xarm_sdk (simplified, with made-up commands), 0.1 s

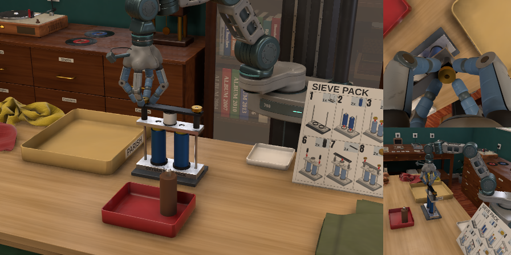R 632 -209 228, 0 0 -100, -95 -31 0, 33, tips 0 -27 155, 26 0 156, 0 25 156, -26 0 156. Base. Camera 1859 668 777, -79 -46 -39, -51 86 1
arm.set_servo_cartesian([631.9, -208.7, 227.6, 179.7, 0.0, -72.0])
arm.set_gripper_position(174)
arm.move_thumb(0.0, -26.6, 155.4)
arm.move_index(25.5, 0.0, 155.8)
arm.move_middle(0.0, 25.2, 155.6)
arm.move_ring(-25.6, 0.0, 155.9)
base.move(0.0, 0.0, 0.0)

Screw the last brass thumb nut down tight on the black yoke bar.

arm.set_servo_cartesian([631.9, -208.7, 229.5, 179.7, 0.0, -44.5])
arm.set_gripper_position(236)
arm.move_thumb(0.0, -31.7, 156.2)
arm.move_index(32.2, 0.0, 156.6)
arm.move_middle(0.0, 33.1, 156.4)
arm.move_ring(-32.4, 0.0, 156.6)
